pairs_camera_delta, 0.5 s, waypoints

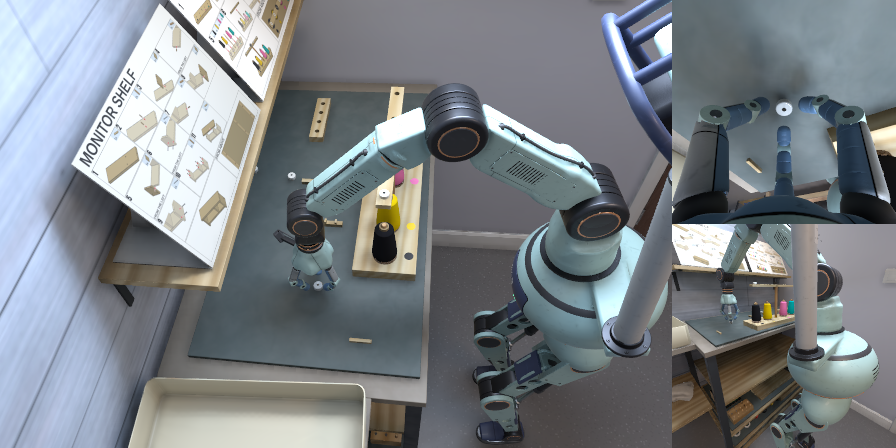R -44 132 1350, 7 61 79, 89 -39 23, 38, tips 0 -27 146, 24 14 147, -23 13 146. Base. Camera 2053, -8 -61 -79

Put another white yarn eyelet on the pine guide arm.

position x=+1 y=+10 z=+13 thumb thumb_x=+0 thumb_y=+1 thumb_z=+0 index index_x=+0 index_y=+0 index_z=+0 middle middle_x=+0 middle_y=+0 middle_z=+0 | base forward=+0 left=+0 turn_left=+0.0
